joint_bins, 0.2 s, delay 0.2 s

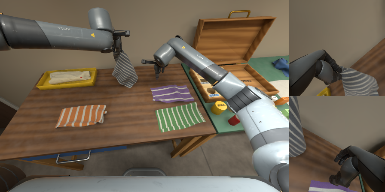R joints 57 38 -44 82 -144 79 -128, 665 -81 952, 1 0 -100, 99 -14 1, 44, tips 17 16 123, 26 77 124, 6 77 124, -15 77 121. L joints 106 63 -107 104 61 -50 81, 697 141 1093, 14 0 -99, -99 -3 -14, 0, tips 16 -34 124, 24 -50 125, 6 -50 126, -13 -48 121. Torso joints 668. Base. Head 0 52. Camera 125 0 1416, 62 0 -79, 0 -100 0

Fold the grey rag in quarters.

125 131 131 131 132 125 127 125 128 127 128 128 130 128 128 130 128 128 130 128 129 134 129 131 131 132 119 0 128 128 128 128 128 128 128 128 128 128 128 128 128 128 128 128 128 128
